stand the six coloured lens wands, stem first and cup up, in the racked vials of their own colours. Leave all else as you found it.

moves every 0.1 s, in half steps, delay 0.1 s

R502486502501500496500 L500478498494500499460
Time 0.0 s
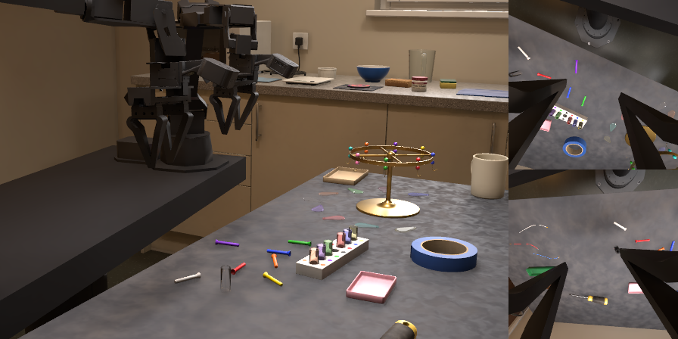C514 R461558489498600499533501594066 L488560563499600502534498594066

L506486489492486499460
L514498475487466498460
L527516458482438499489
L538534444478414502500
L546544432474400505500
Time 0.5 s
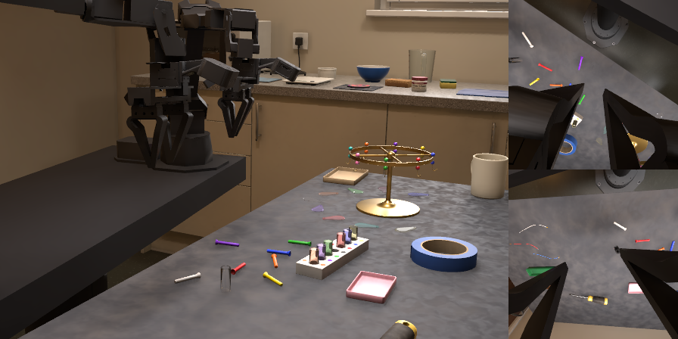C514 R461558489498600499533501594066 L489562560500600498513502599025

L551546425475396507500
L549546422473394509500
L544548421472396511500
L542552419472396513500
L542554419472398515500
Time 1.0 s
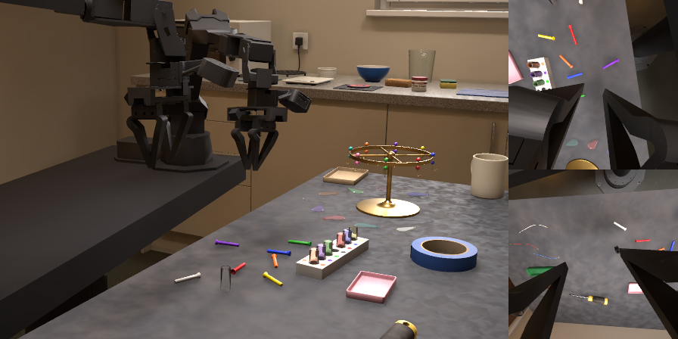C514 R461558489498600499533501594066 L497576547501599484441513580025

L542556419471400520500
L542560421471402520500
L541562423471408522500
L538564430475418521500
L530554444479436516500
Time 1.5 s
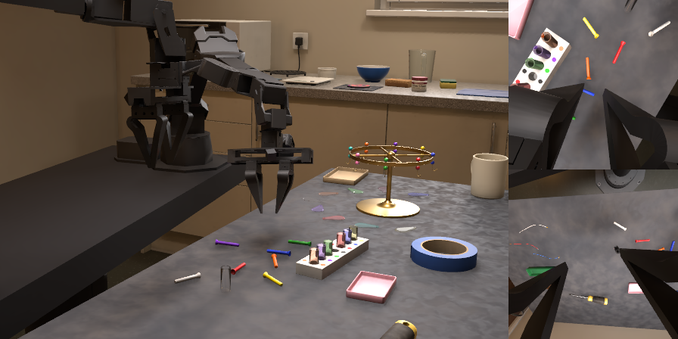C514 R461558489498600499533501594066 L504593533503596471403509521025

L521540460486456511500
L515518473489474506500
hold
hold
hold
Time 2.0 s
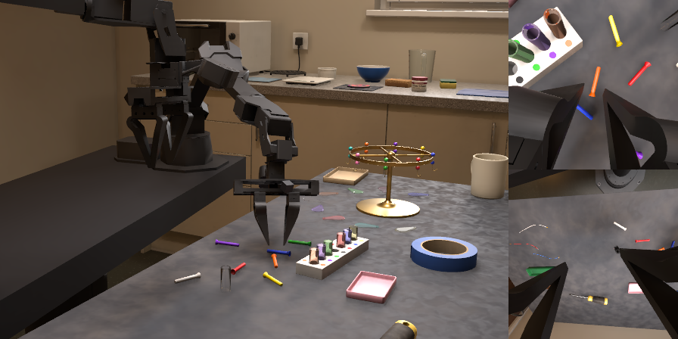C514 R461558489498600499533501594066 L506604528504595468400502496025

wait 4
L504488487493500497500
L500504488495502497494
L497516486495502495500
L494522487495502495490
L490516488
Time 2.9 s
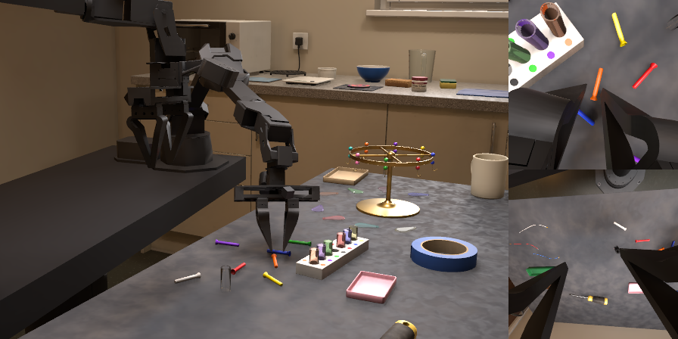C514 R461558489498600499533501594066 L507607528505594467400503496013

L490510490
L492500491498502498500
hold
hold
L497488494498502498487
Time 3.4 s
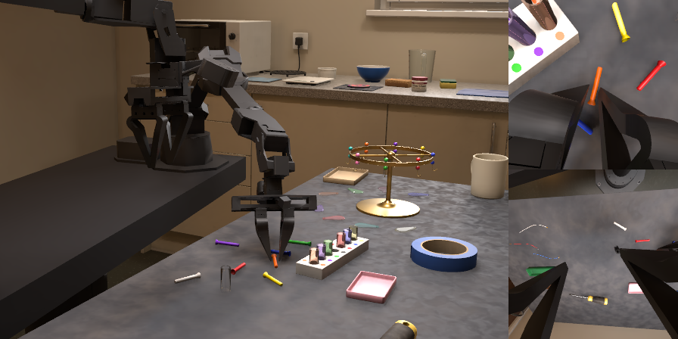C514 R461558489498600499533501594066 L506611527505594467400504496013

hold
L505488495
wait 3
L505440485492508489500
L506396477487518476500
L515368469487540454500
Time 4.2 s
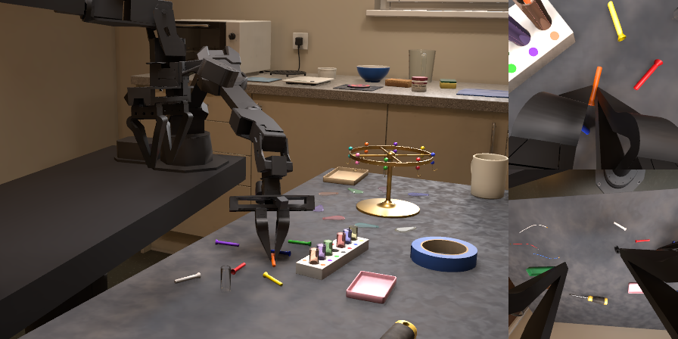C514 R461558489498600499533501594066 L505611527506594467400506499005

L521346461489560431500
L523354457497574415500
L525370457503578408500
L525396459513578408500
L529414460519576407500
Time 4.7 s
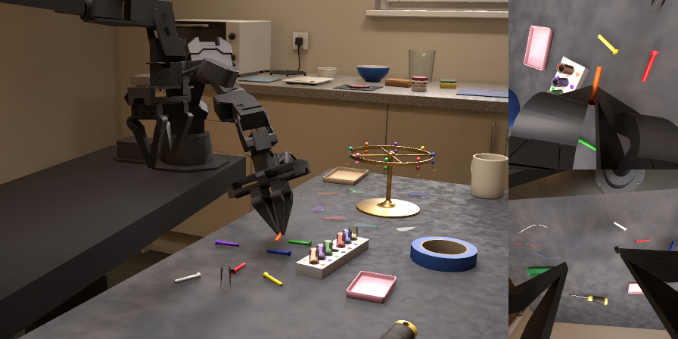C514 R461558489498600499533501594066 L509597523533587463422547542005

L532420462526574408500
L530426462530574407500
L527432460535572406500
L527438460541568405500
L525446461548564406500
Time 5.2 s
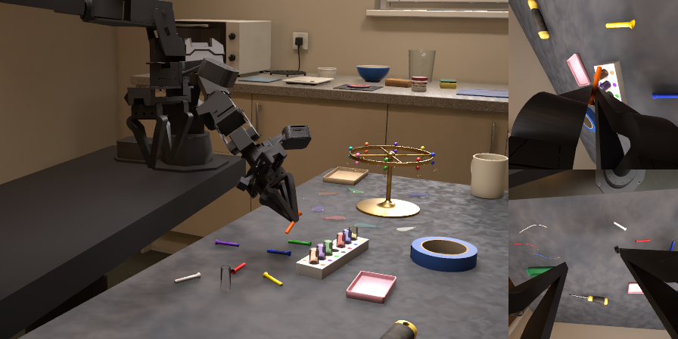C514 R461558489498600499533501594066 L516588517561567458491559581005

L523450461550560407500
L522452463547556412500
L520458466544548421500
L517470472535538437500
L512486479528526454500
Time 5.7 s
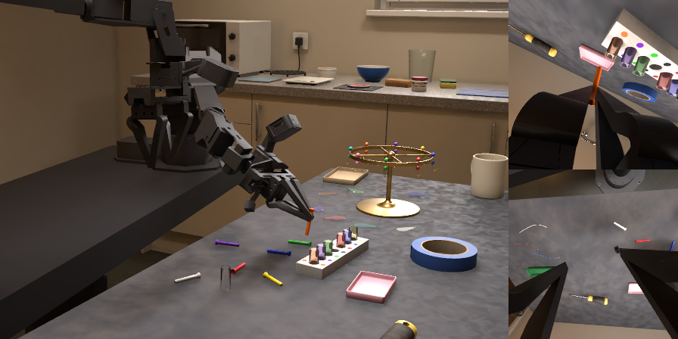C514 R461558489498600499533501594066 L521585512575544452548512587005

L509482484
L506478489505508485500
hold
hold
hold
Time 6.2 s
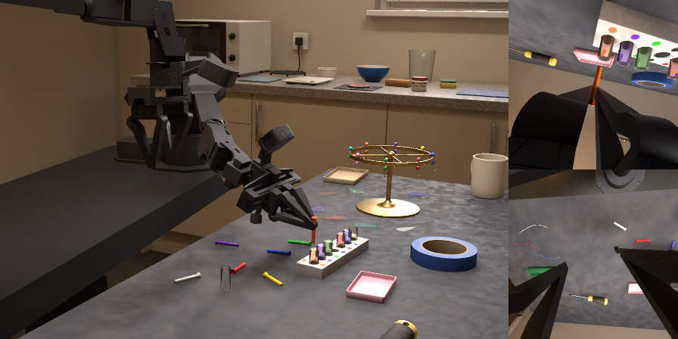C514 R461558489498600499533501594066 L522587511577540450556495582005

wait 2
L505478493491500496500
L503492495491500494500
L505504495
L504514497493500495500
L503514495
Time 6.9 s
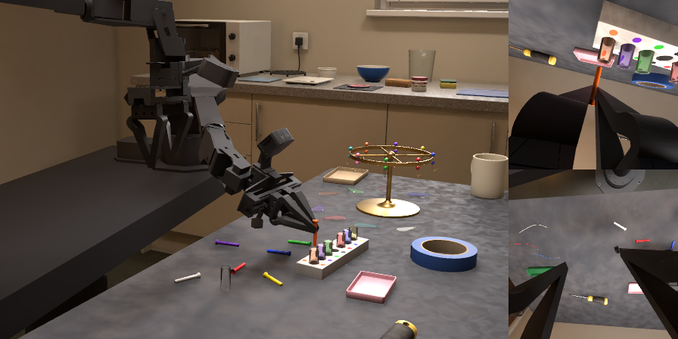C514 R461558489498600499533501594066 L522589510578537449556496583005

L503508495
L503496493495502497500
hold
L503478493
hold
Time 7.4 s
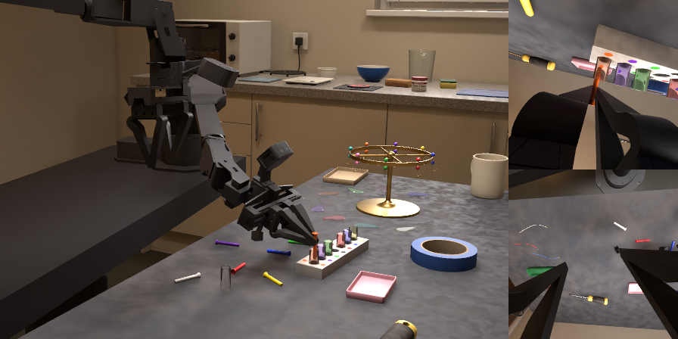C514 R461558489498600499533501594066 L522594510578536448557496582005

L504478497496500499513
hold
hold
hold
hold
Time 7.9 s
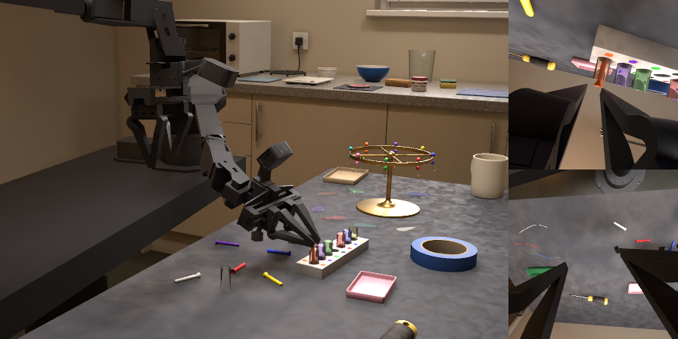C514 R461558489498600499533501594066 L522594510578536448557496582018

hold
hold
L504432489487500498500
L501394486485500495508
L491372496502506487500
L475360507524514477500
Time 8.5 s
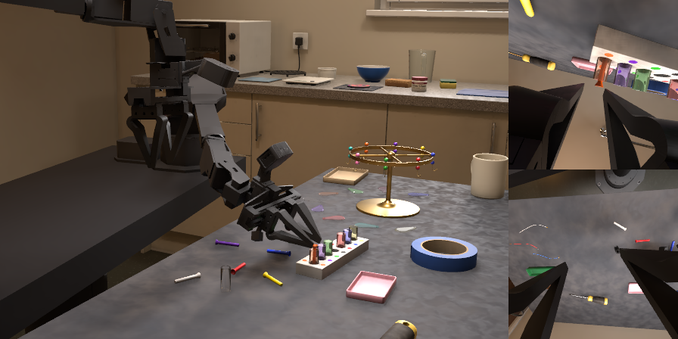C514 R461558489498600499533501594066 L522593510578536448557496582026

L455372523555526469500
L437408534579534467500
L428436538591542467500
L426450542594546468500
L433462545594550470500
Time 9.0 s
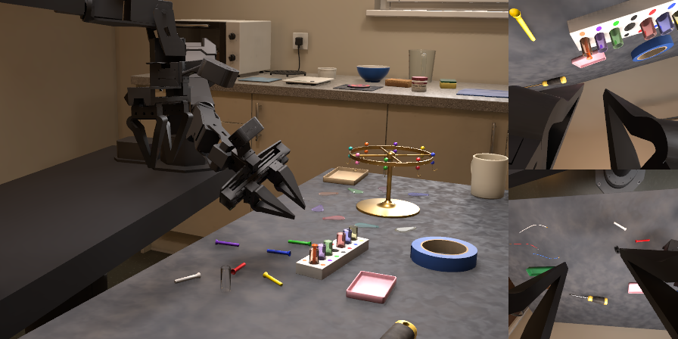C514 R461558489498600499533501594066 L514583516575546453566445552026

L438468550593554473500
L440472552591558477500
L438474552590562479500
L436478552588568484500
L435482553585572486500
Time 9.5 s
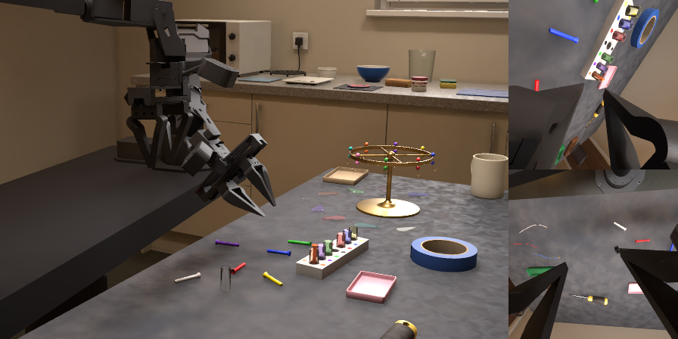C514 R461558489498600499533501594066 L502586527568565465559424473026

L435486555584576491500
L437488556580580493500
L439492556577582498500
L441500554574584503500
L444520551571580507500
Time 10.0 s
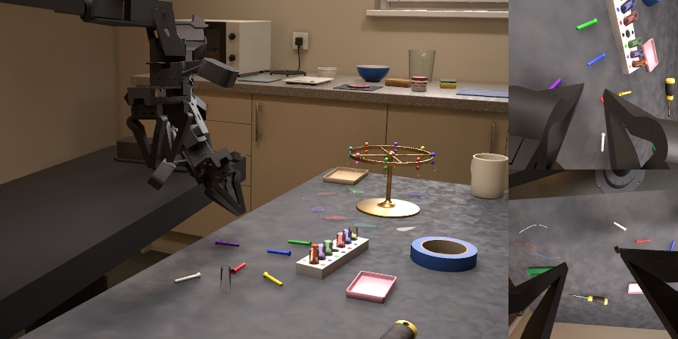C514 R461558489498600499533501594066 L490592539554581478519463409026

L450538546565574508500
L460538534549556509500
L471538522534538508500
L482528512519520505500
hold
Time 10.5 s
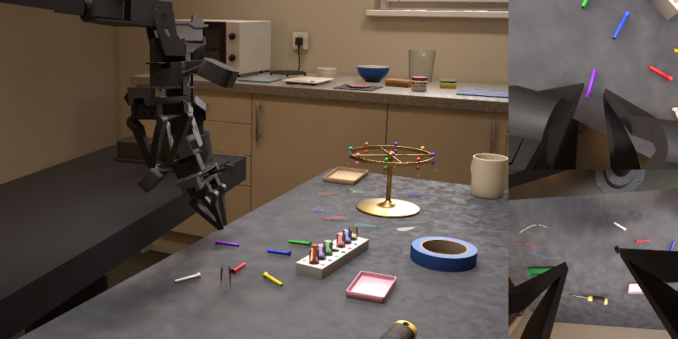C514 R461558489498600499533501594066 L483602547542590492478501402026

hold
hold
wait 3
L506494487496502499500
L513502481494500499494
L514510479
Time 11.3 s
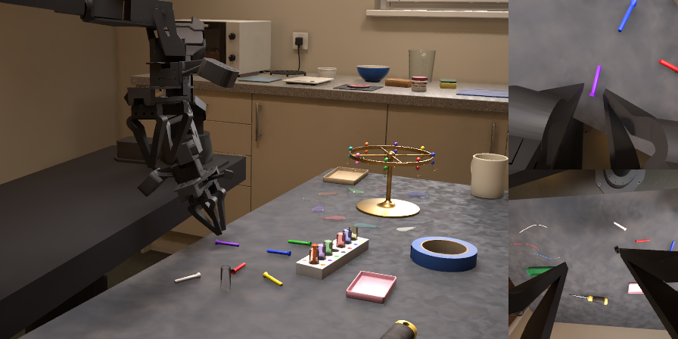C514 R461558489498600499533501594066 L482604548542591494477504403026

L514510479491500498494
L511506484
L508502488494498499500
hold
hold
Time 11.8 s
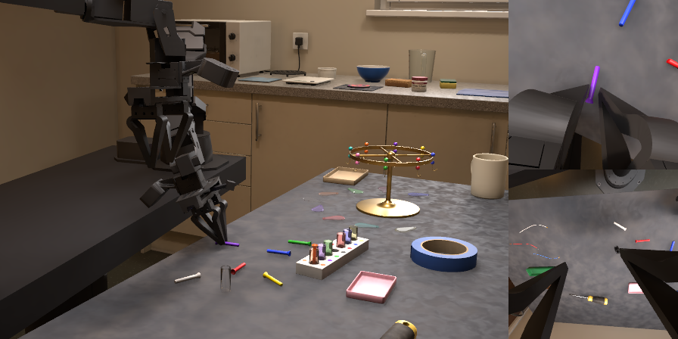C514 R461558489498600499533501594066 L483609546542590492476503403014

L505492493496498499486
hold
hold
hold
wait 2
L505450485485494507500
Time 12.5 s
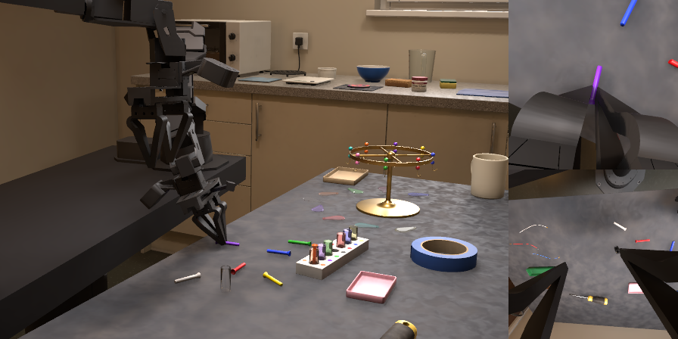C514 R461558489498600499533501594066 L483609546542590492476503403005

L512410475472486515500
L529380458454470537500
L551362444437452556500
L572374436428440572500
L587388429425432579500
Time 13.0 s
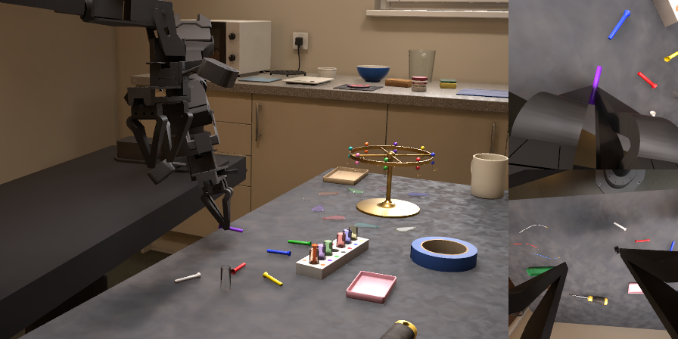C514 R461558489498600499533501594066 L486600542525595481495482402005

L588410429427430581500
L582428428430428582500
L580434424432426582500
L582442424434426581500
L585446423436424581500
